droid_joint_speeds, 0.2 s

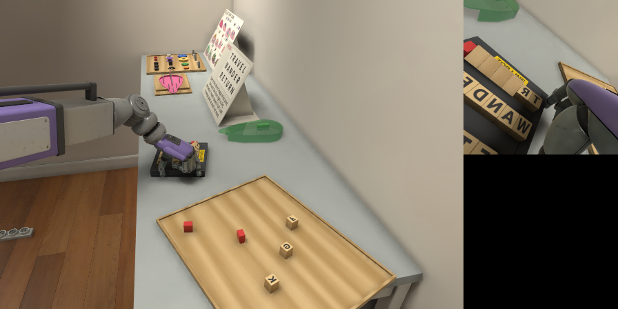R joints -31 75 115 -38 -63 78, 642 243 840, -1 0 -100, 84 -55 0, 60, tips 14 -9 122, 14 95 120, 6 37 87, -8 32 78, -19 32 70. Torso joints 696. Base. Camera 329 -472 1385, 47 70 -53, 83 -55 1

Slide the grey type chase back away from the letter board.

[-0.01, 0.00, 0.017, 0.00, 0.04, -0.03, 0.52, 0.000, 0.000, 0.000, 0.005, -0.003, 0.003, 0.000, 0.000, 0.000, 0.000, 0.000, 0.000, 0.000, 0.000, 0.000, 0.000, 0.000, 0.000, 0.00]
